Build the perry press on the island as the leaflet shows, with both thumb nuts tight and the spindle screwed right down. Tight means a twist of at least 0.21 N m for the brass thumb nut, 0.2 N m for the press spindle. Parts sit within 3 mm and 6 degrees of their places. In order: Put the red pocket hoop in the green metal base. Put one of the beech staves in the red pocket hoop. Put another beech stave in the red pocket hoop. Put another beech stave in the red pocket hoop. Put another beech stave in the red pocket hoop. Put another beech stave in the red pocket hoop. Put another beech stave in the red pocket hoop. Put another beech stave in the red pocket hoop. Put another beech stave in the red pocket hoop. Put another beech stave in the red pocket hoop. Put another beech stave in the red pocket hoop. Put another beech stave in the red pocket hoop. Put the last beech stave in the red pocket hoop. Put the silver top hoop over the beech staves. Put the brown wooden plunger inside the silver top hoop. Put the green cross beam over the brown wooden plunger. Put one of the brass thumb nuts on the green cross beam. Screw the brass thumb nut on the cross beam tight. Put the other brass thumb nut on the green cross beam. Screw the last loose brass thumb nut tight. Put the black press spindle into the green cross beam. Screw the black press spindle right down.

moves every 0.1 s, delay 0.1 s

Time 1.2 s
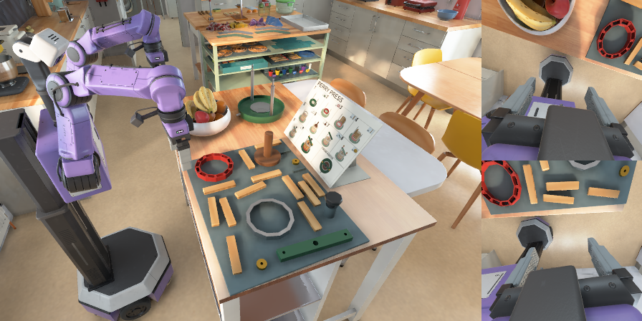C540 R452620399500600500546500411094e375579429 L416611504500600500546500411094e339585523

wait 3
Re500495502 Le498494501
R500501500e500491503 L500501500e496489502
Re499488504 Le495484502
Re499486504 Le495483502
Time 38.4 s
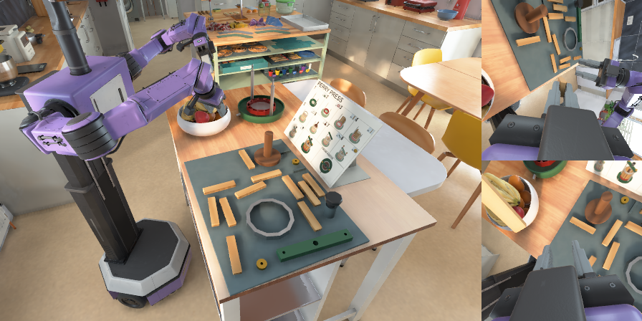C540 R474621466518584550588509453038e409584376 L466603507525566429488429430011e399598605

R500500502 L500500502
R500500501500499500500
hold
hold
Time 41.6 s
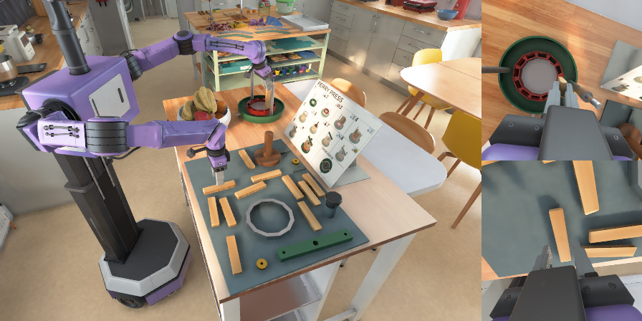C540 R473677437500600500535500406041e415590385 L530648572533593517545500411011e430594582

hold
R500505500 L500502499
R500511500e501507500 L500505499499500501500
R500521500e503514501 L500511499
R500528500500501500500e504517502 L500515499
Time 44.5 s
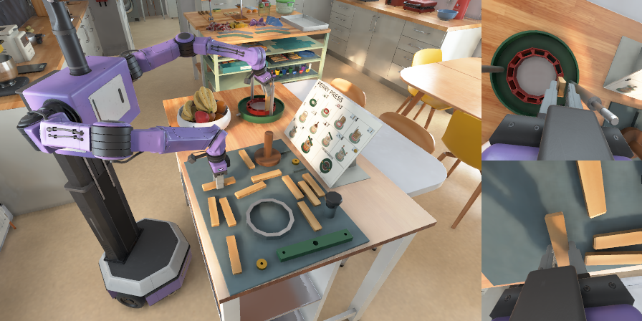C540 R473682437501600501535500406026e416594386 L530655572533593517545500411020e431596581

R491434522508488493500e484474483 L497469498499501501500
R489434527510484492500e483476484 L490453491497503501500e492488506
R488435530511483492500e484479485 L481444482494506502500e488486510
R488440530511484492500e486484487 L471442473491509503500e483486514
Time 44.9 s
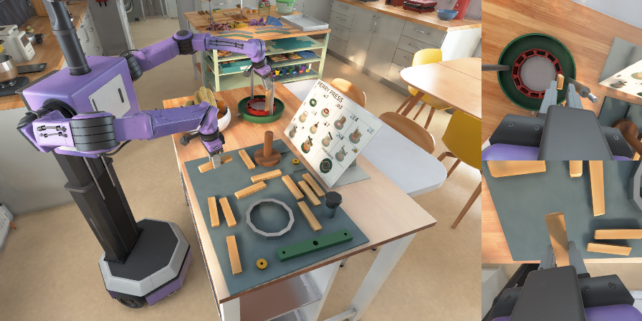C540 R470658446509599512551506414026e410583379 L528642569532594513543498410020e428592583

R488446529510485492500e488488489 L464445467488511504514e481487516
R488457529510485492500 L458452461486512505500e479490517
R488468530511483491500 L453460457484514505500e479494518
R487481532512482491500 L449472453483515506500e478501519
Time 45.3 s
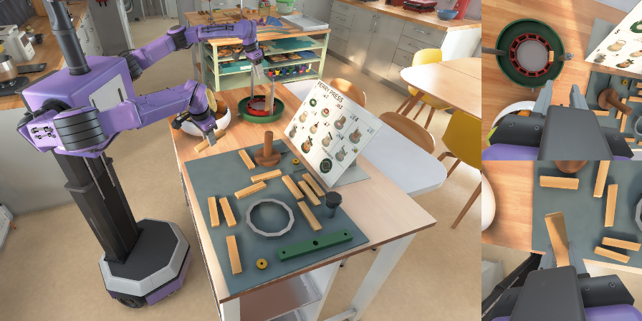C540 R466643454514596524564509424026e407580376 L517626559530595498532487406034e423589588

R486491533512482490500 L446484450483516506500
R485496534512482490500 L445493449482517506500
R485497534512481489500 L444498449482517506500
R485498534513481490500 L444499449481517507500
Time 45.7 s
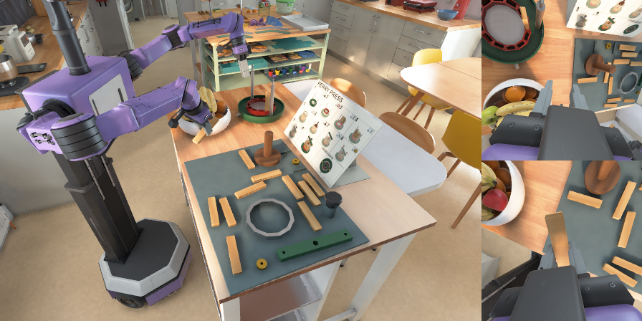C540 R462639465518590540580510441026e406583374 L499620543522594474516471406034e416590594

R484498534513481490500 L443499449481517507500
R484498534513481490500e505524497 L443498449481517507500
R484498533512482490500e505526497 L443498449482517506500
R485497532512482490500e506525500 L442498450482516506500
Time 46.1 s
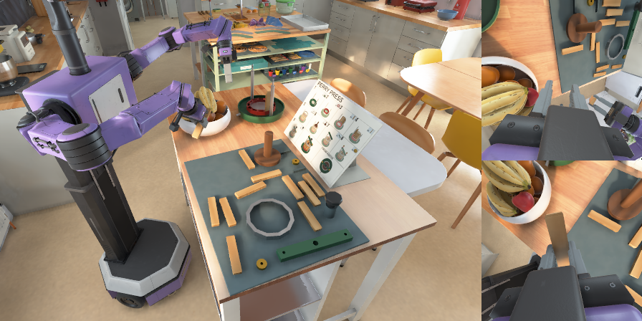C540 R456639477518581556592507461026e407589372 L480620526509587452501452412034e410593599

R486497529511484491500e505521501 L443498451482516506500
R489498522509488493500e504518501 L446498454483515506500
R492499514506492495500e503512502 L453499458485514506500
L465503466488510504500
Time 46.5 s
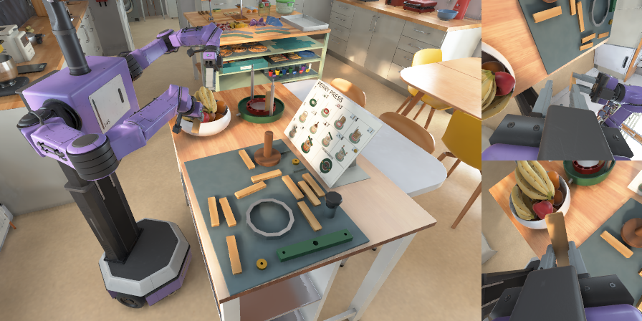C540 R452638486514572568598501478026e409597373 L462619510494577436490436424034e406597601

R499500502 L477507474492506503500
L488508484496503502500
hold
hold
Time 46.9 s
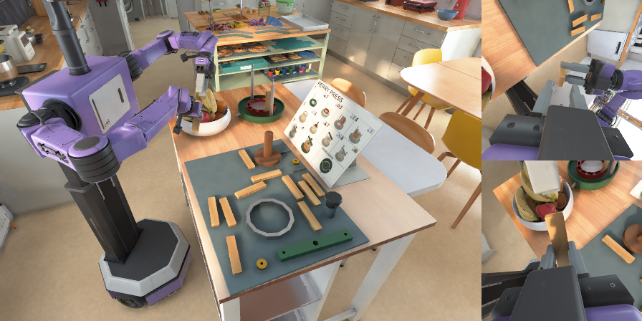C540 R452638487514570570598500481026e409598373 L454621502487571431487429431034e406597601

hold
hold
L499504496
L499508492
L497516484
